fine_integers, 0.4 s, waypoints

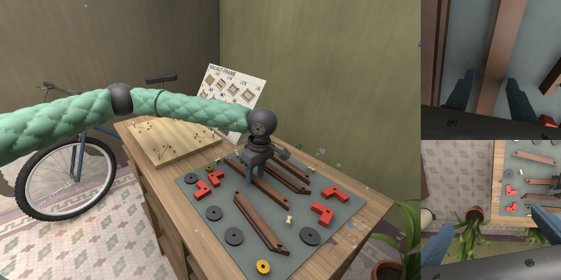R 678 -419 483, 0 0 -100, 0 100 0, 110. L 772 -107 31, 0 0 -100, -97 24 0, 46. Base. Camera 284 -330 519, 64 55 -54, 64 -77 -3
67775,-41925,48252,-3,-31394,-13,11000,77175,-10710,3143,-19322,24750,53,4576,0,0,0

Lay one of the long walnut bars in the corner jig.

67799,-41951,48233,1,-31406,-2,11000,77175,-10710,2143,-19236,24820,-14,4576,2,-48,-9
